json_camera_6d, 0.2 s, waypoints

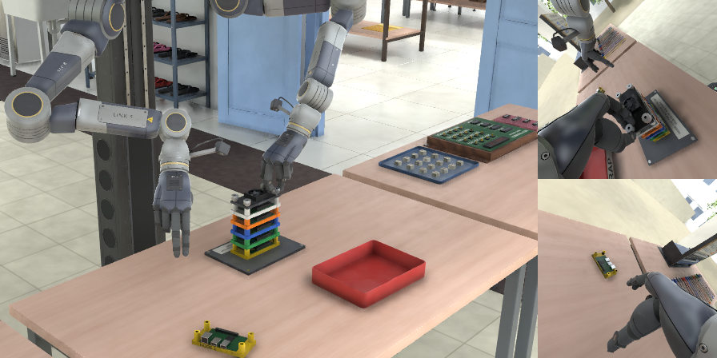R -181 124 1688, -1 93 37, 6 37 -93, 96, tips 15 -12 123, 24 105 124, 6 106 125, -10 40 66, -22 39 60. L 18 20 1923, -1 93 37, 69 -26 67, 9, tips 15 -35 124, 23 -58 125, 6 -58 125, -10 -41 57, -22 -42 51. Base. Camera 1686, 1 -93 -37
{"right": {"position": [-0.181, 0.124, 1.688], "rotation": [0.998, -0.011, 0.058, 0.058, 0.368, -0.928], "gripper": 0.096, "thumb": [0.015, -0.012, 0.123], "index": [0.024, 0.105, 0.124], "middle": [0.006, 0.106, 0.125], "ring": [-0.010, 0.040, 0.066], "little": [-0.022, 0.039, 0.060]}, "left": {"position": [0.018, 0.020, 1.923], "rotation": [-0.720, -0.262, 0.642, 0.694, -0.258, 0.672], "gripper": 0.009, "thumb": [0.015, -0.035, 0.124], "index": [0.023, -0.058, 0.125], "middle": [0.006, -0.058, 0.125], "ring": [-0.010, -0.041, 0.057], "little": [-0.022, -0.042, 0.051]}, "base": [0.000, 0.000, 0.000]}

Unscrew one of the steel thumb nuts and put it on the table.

{"right": {"position": [-0.182, 0.125, 1.687], "rotation": [0.998, -0.004, 0.062, 0.059, 0.378, -0.924], "gripper": 0.096, "thumb": [0.015, -0.012, 0.123], "index": [0.024, 0.105, 0.124], "middle": [0.005, 0.106, 0.125], "ring": [-0.010, 0.040, 0.067], "little": [-0.021, 0.039, 0.060]}, "left": {"position": [0.016, 0.020, 1.921], "rotation": [-0.899, -0.172, 0.402, 0.437, -0.319, 0.841], "gripper": 0.000, "thumb": [0.016, -0.047, 0.120], "index": [0.022, -0.052, 0.123], "middle": [0.005, -0.051, 0.122], "ring": [-0.010, -0.043, 0.056], "little": [-0.021, -0.041, 0.052]}, "base": [0.000, 0.000, 0.000]}
